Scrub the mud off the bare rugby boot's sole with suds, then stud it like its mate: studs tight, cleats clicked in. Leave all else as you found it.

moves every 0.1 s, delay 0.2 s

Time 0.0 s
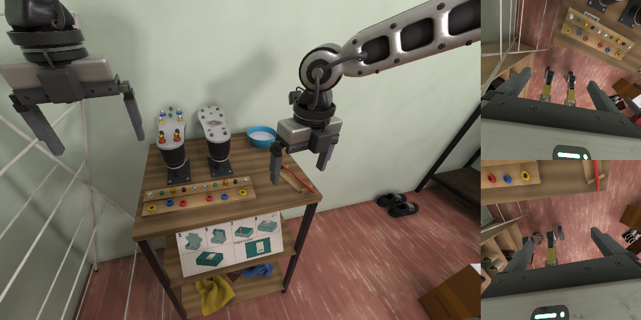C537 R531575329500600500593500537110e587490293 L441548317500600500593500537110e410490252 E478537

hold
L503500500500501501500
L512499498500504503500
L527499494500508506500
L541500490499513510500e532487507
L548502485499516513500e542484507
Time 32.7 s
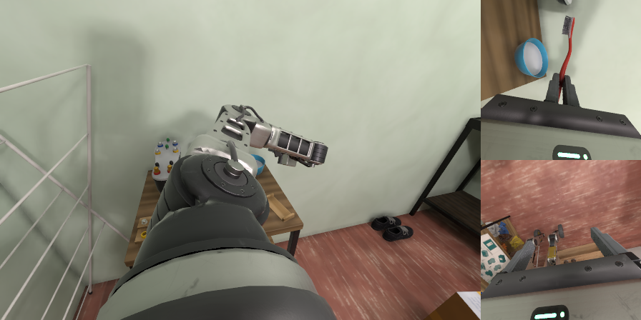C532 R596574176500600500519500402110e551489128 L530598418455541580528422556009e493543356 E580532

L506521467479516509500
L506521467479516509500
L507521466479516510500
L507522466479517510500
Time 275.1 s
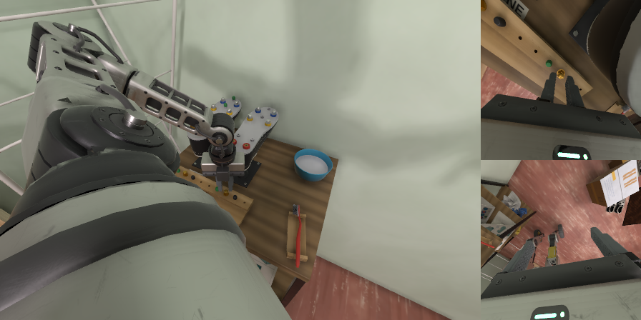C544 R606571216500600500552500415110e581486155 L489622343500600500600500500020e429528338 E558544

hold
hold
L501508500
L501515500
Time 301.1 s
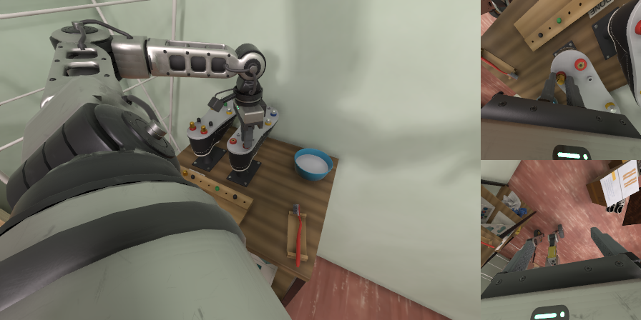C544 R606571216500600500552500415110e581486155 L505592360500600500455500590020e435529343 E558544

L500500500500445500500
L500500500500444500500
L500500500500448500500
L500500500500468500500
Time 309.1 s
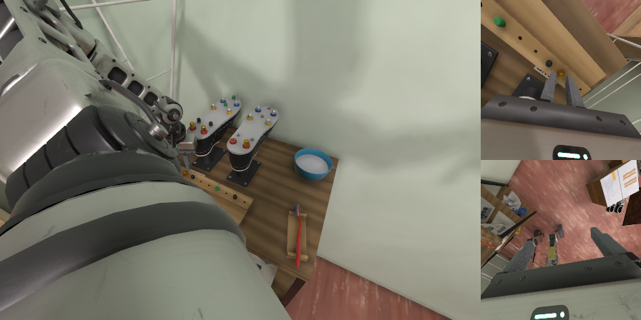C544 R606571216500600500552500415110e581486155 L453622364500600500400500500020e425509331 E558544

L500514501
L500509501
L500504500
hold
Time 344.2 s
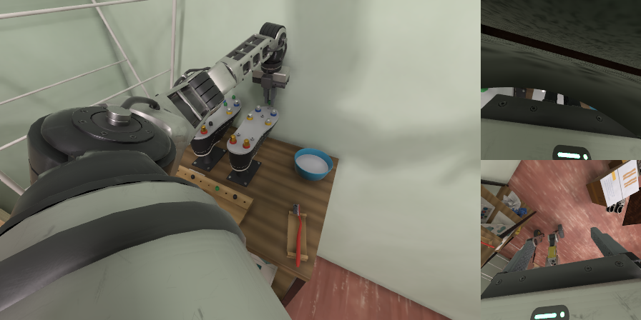C544 R606571216500600500552500415110e581486155 L528591414509598518589500455012e478551350 E558544

L500505500
L500503500
L500502500
L500502500500500500500
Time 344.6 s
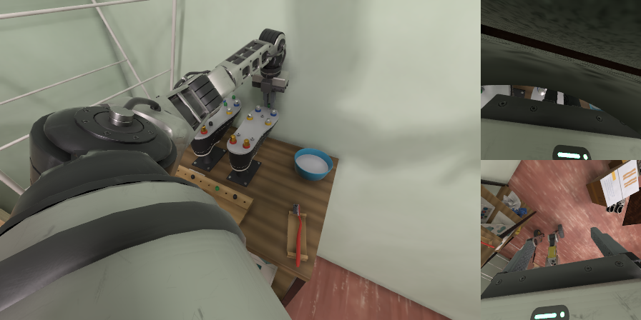C544 R606570216500600500552500415110e581486155 L528592415509598519589500455012e478552350 E558544

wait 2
L500505500
L500507500
L500510500
L500512500
L500514500
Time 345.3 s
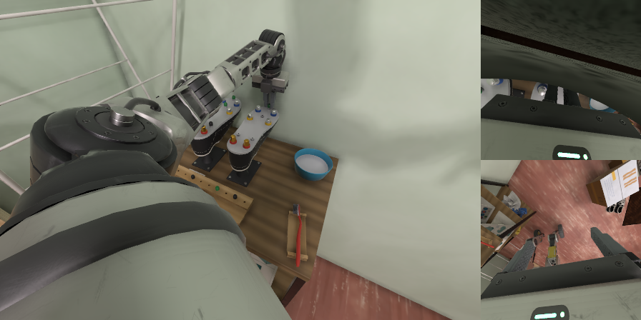C544 R606571216500600500552500415110e581486155 L528592415510598520589500455012e477552350 E558544

hold
L500515500
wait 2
L500509500
L500504500
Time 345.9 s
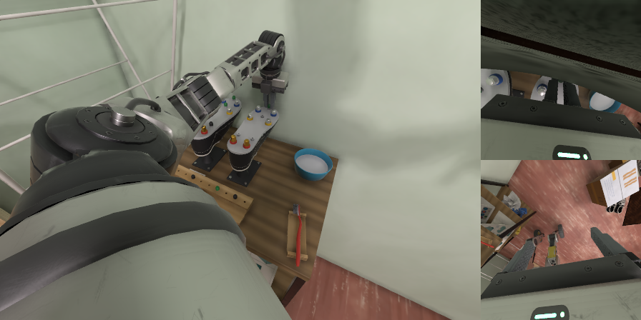C544 R606571216500600500552500415110e581486156 L528592415510597520589500455012e477553350 E558544

L500501500
L500499500
L500498500
hold
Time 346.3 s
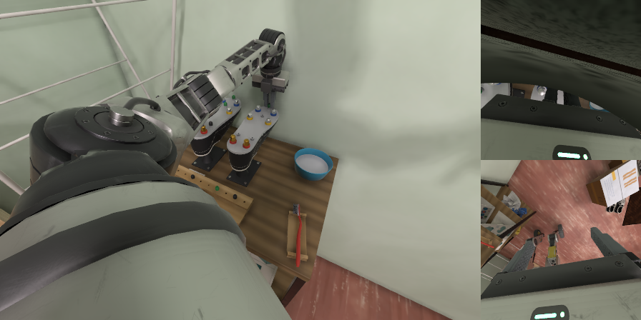C544 R606570216500600500552500415110e581486155 L528592414509598519589500455012e478552350 E558544

hold
hold
L500502500
L500504500
hold
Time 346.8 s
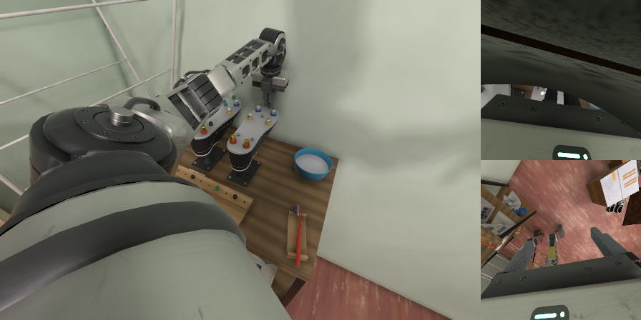C544 R606570216500600500552500415110e581486155 L528592414509598519589500455012e478552350 E558544

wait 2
L500505500
L500508500
L500511500
L500514500e502507498
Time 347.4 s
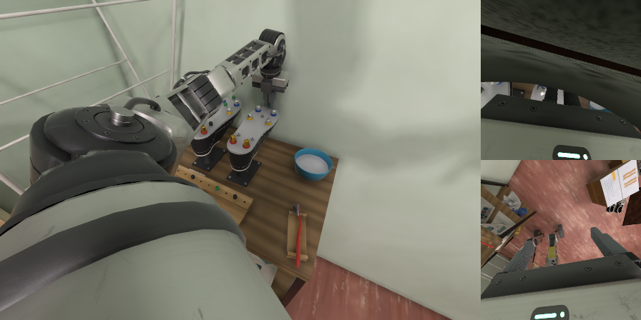C544 R606570215500600500552500415110e581486155 L528592415510598519589500455012e477552350 E558544

L500515500e502508497
L500516500
L500517500
hold
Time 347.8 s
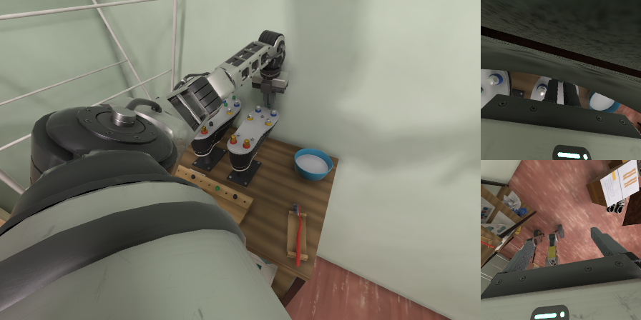C544 R606571216500600500552500415110e581486156 L528592415510597520589500455012e478553350 E558544

hold
hold
L499510500
L499504500
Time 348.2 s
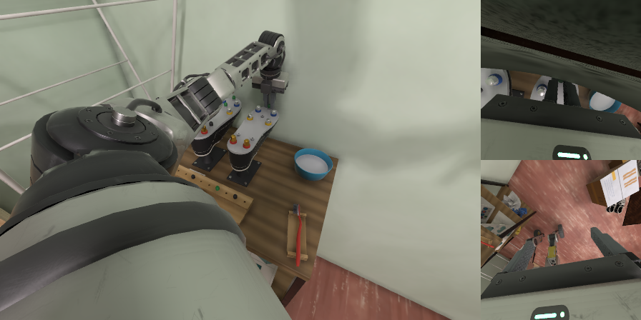C544 R606571216500600500552500415110e581486156 L528592415511597520589500455012e478553350 E558544

L500501500
L500499500
L500498500
hold
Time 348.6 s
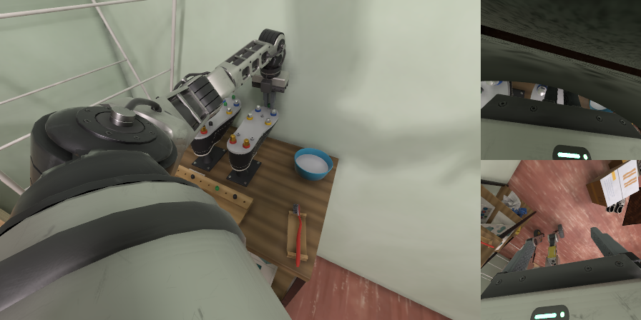C544 R606570216500600500552500415110e581486155 L528592414509598519589500455012e478552349 E558544

hold
hold
L500502500
L500504500
hold
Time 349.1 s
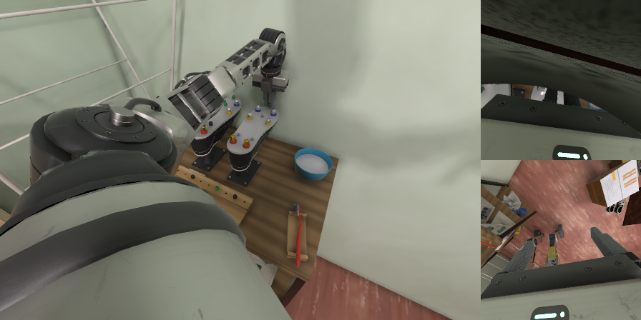C544 R606570216500600500552500415110e581486155 L528592414509598519589500455012e478552349 E558544

hold
L500501500
L500500500500500500510
L500500500500500500508
hold
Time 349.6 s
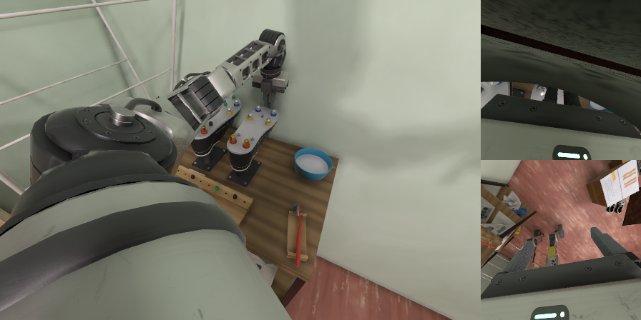C544 R606570216500600500552500415110e581486155 L528592415509598519589500455012e478553349 E558544

hold
L500499500
L500496500
L500493500
L499493500
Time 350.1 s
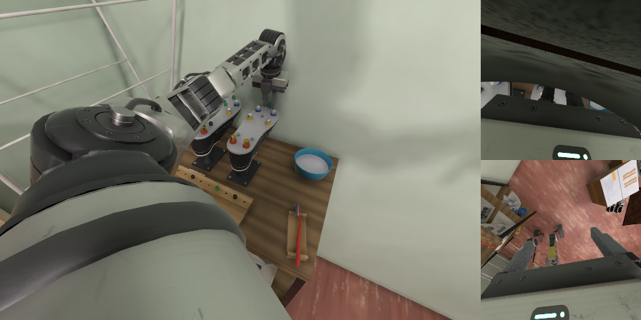C544 R606570216500600500552500415110e581486155 L528592414509598519589500455020e478552349 E558544

L499493500
hold
hold
hold
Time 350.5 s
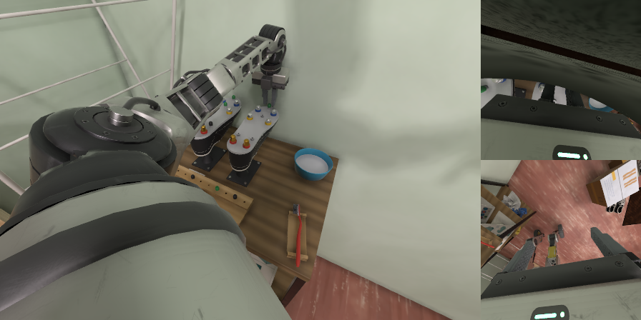C544 R606570216500600500552500415110e581486155 L528589414509598519589500455020e478551350 E558544

L500500500500500500480
hold
hold
hold
L500501500
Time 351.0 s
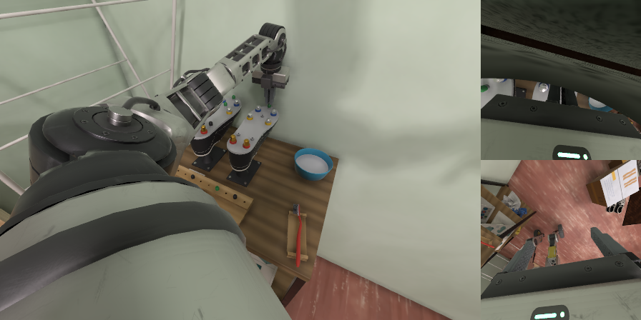C544 R606570216500600500552500415110e581486155 L528589414509598519589500455000e478551350 E558544

L500503500
L500506500
L500508500
L500509500
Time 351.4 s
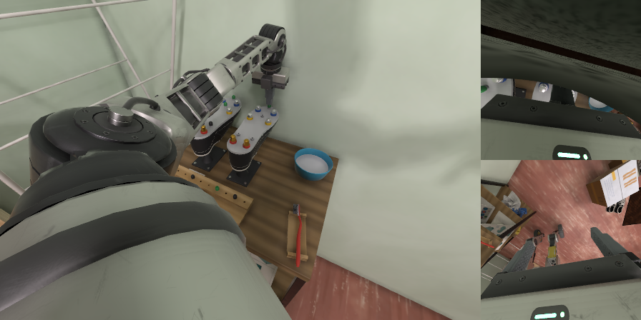C544 R606570216500600500552500415110e581486155 L528590414510598519589500455000e478552350 E558544

L500512500
L500514500
L500515500
L501516500
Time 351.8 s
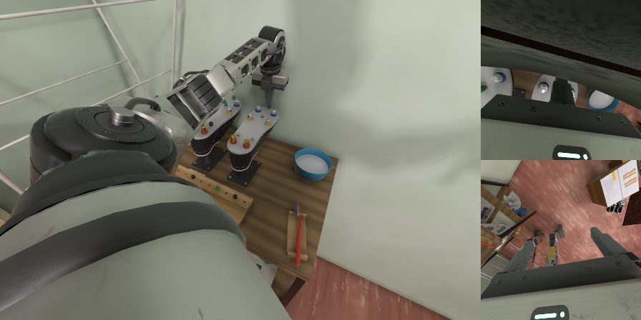C544 R606571216500600500552500415110e581486155 L528590415510597520589500455000e477552350 E558544

hold
L501513501
L501508501
L501503500
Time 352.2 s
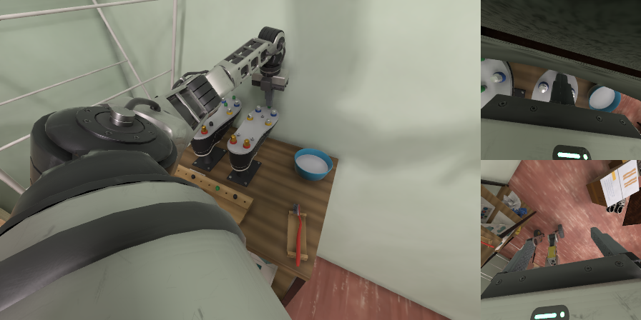C544 R606571216500600500552500415110e581486156 L528590415510598520589500455000e477552350 E558544

L501499500
L500497500
L500497500
L500498500500500500520
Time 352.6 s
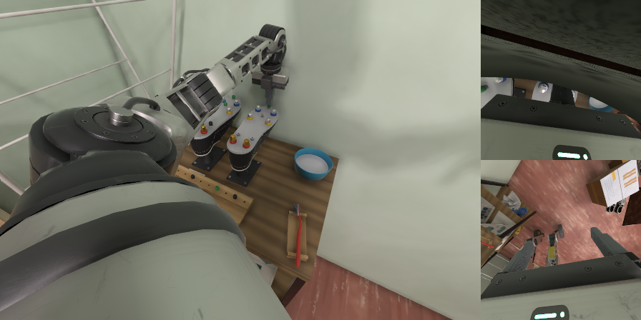C544 R606570216500600500552500415110e581486155 L528589414509598519589500455000e478551350 E558544

hold
hold
hold
L500502500
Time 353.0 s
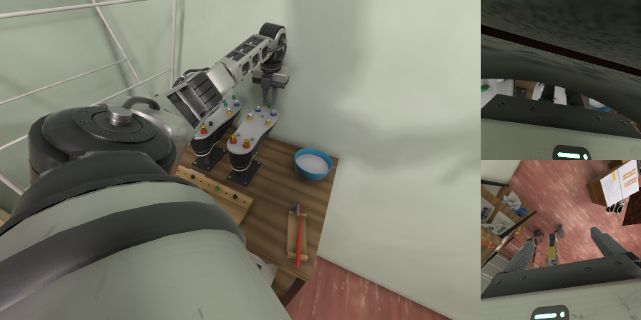C544 R606570216500600500552500415110e581486155 L528589414509598519589500455020e478551350 E558544

L500505500
L500507500
L500508500
L500506500
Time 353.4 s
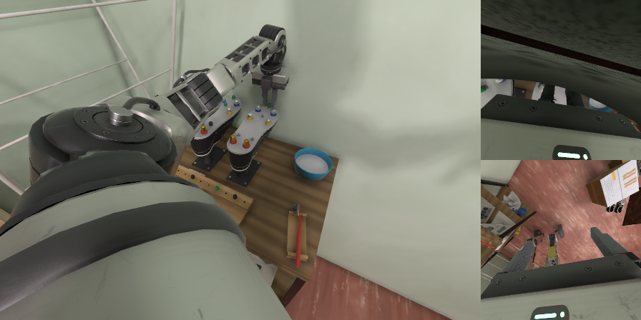C544 R606570216500600500552500415110e581486155 L528591414509598519589500455020e478552350 E558544

L500503500
hold
L500500500500500500480
hold
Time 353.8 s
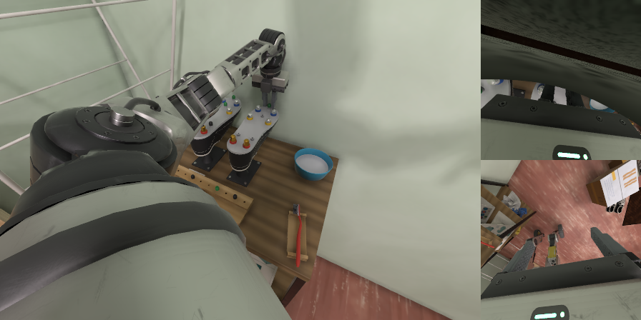C544 R606570216500600500552500415110e581486155 L528592414509598519589500455020e477552350 E558544

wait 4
L500499500
L500498500
hold
hold
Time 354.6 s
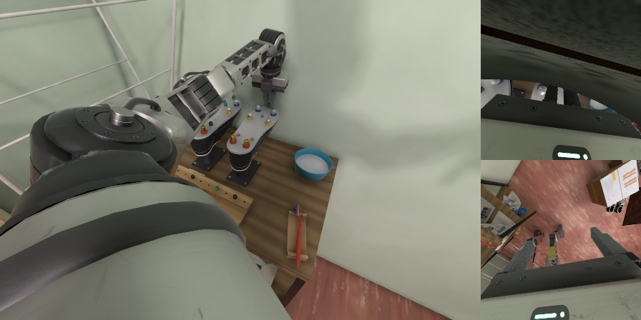C544 R606570216500600500552500415110e581486155 L528592414509598519589500455012e477552350 E558544

hold
L500498500
L500496500
hold
L500500500
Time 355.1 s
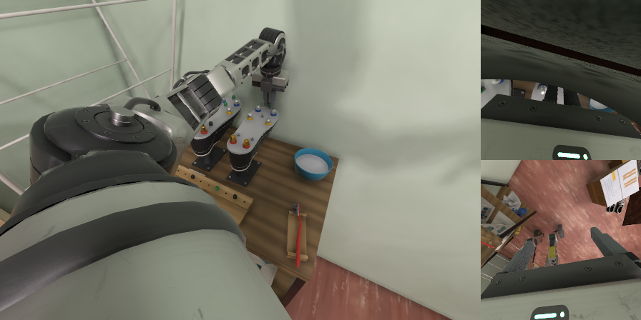C544 R606570216500600500552500415110e581486155 L528591414509598519589500455012e478552350 E558544

L500503500
L500505500
L500505500
L500504500
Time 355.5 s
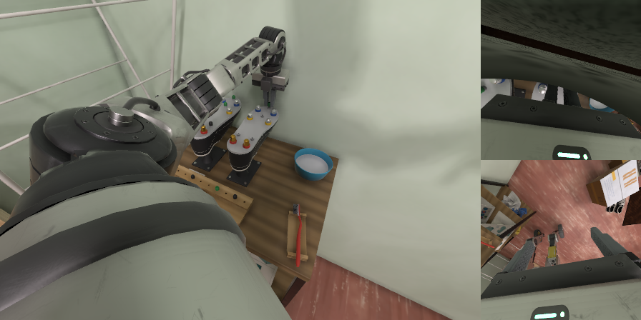C544 R606570216500600500552500415110e581486155 L528591414509598519589500455012e477552350 E558544

hold
L500502500
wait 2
L500506500
L500510500
L500514500
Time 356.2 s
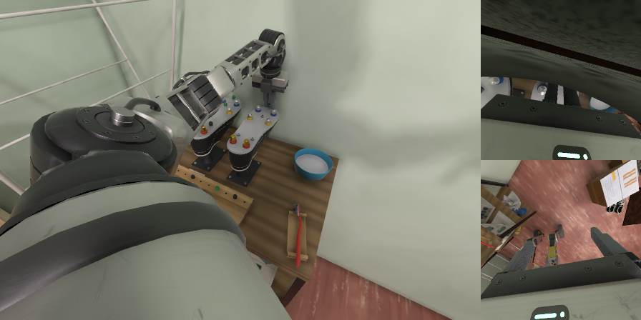C544 R606570216500600500552500415110e581486155 L528592414510598519589500455012e477552350 E558544

L500518500
L500520500
L500520500
hold
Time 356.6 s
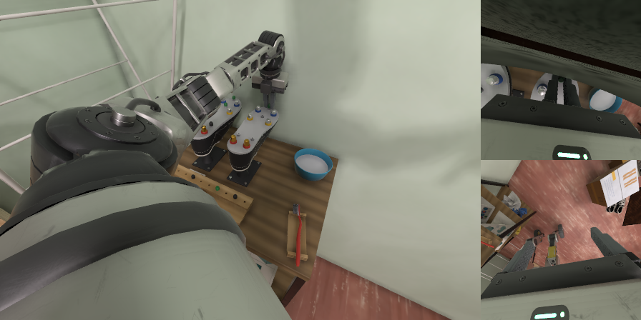C544 R606571216500600500552500415110e581486156 L528593415511597521589500455012e477553350 E558544

L500517500
hold
hold
L500510500
L500504500
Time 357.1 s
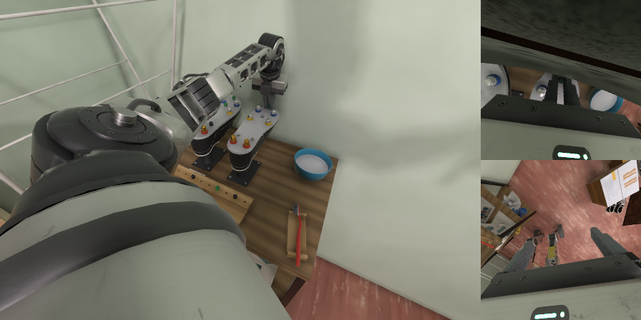C544 R606571216500600500552500415110e581486156 L528594415511597521589500455012e477553350 E558544

L500501500
L500498500
hold
hold
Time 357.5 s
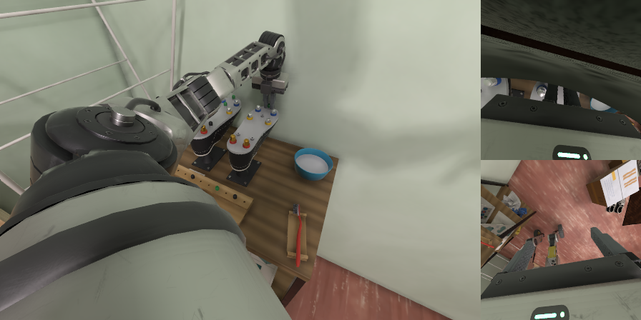C544 R606570216500600500552500415110e581486155 L528593414509598519589500455012e477552349 E558544

hold
L500498500500500500510
L500498500500500500508
hold
hold
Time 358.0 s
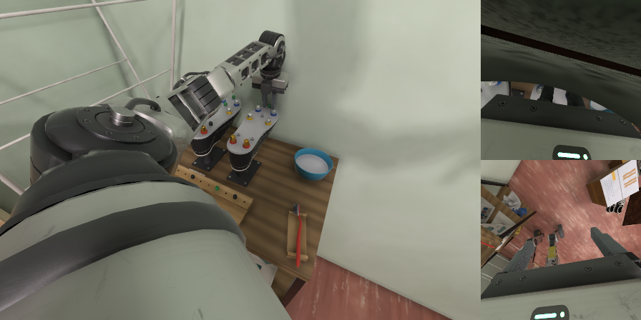C544 R606570215500600500552500415110e581486155 L528593414510598519589500455020e477552349 E558544

L500500500
L500498500
L500498500500500500480
hold
hold
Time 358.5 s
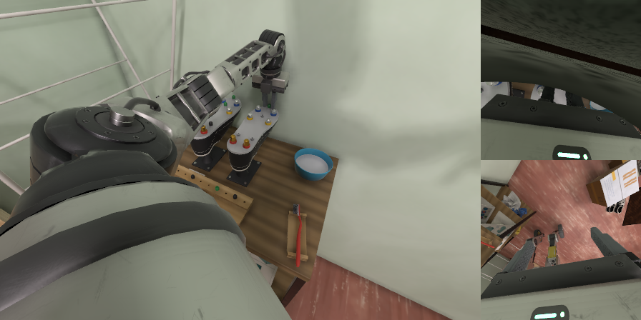C544 R606570216500600500552500415110e581486155 L528592414509598519589500455012e477552350 E558544

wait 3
L500498500e502502499
L500497500
hold
hold
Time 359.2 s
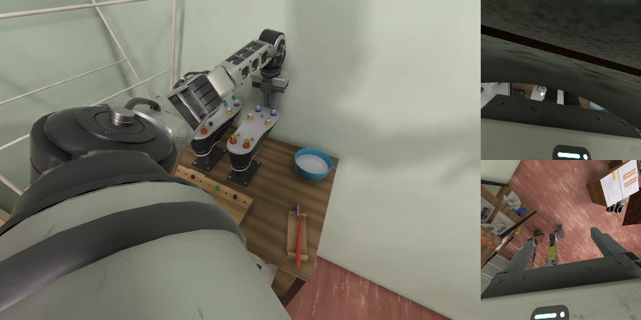C544 R606570216500600500552500415110e581486155 L528592414509598518589500455012e478553349 E558544

L500497500500500500510
L500497500500500500508
hold
hold
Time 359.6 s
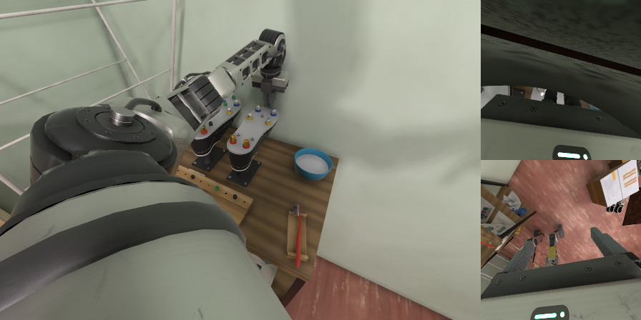C544 R606570215500600500552500415110e581486155 L528591414509598518589500455022e478552349 E558544

L500497500
L500487500
L498478497
L495472492499502501500
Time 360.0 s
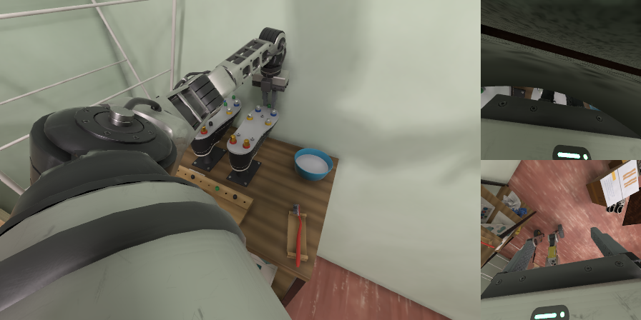C544 R606571216500600500552500415110e581486155 L528589414509598518589500455020e478551350 E558544

L488476482498503501500e478493502
L480486469498504501500e456495500
L473495461497504501500e445493497
L471499457497504501500e445491493
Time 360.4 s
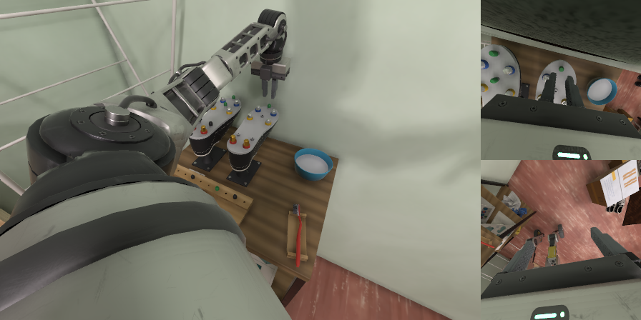C544 R606571216500600500552500415110e581486155 L524580409509598517588500452020e468548351 E558544

L472501457497504501500e448484490
L472501457497504501500
L472500457497504502500
L472500456497505502500
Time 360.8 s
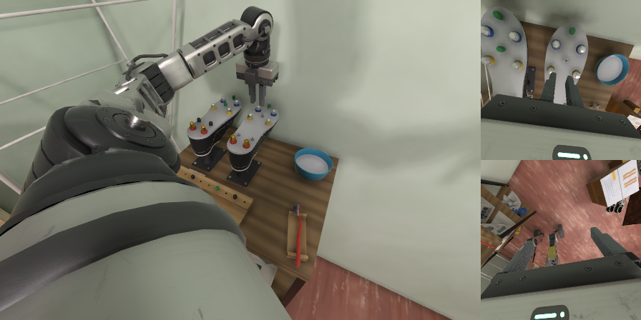C544 R606570216500600500552500415110e581486155 L510579388508599513584501446020e444540347 E558544

L473501456496504501500e466442475
L472502456496503501500e474449472
L472507458497504501500e478459471
L473514460497504501500
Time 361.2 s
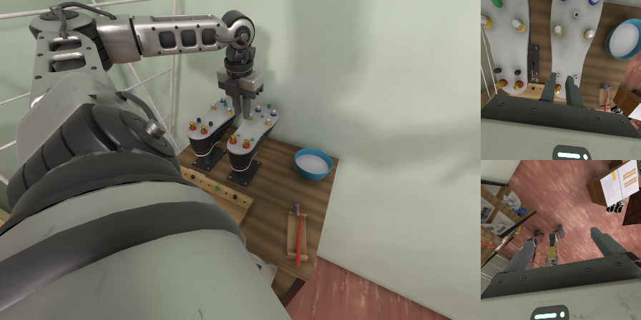C544 R606571215500600500552500415110e581486155 L499579372506599510581501442020e429516336 E558544

L476523464497504501500
L480533470497504502500
L484539476497504502500
L488544482497504502500e508500508
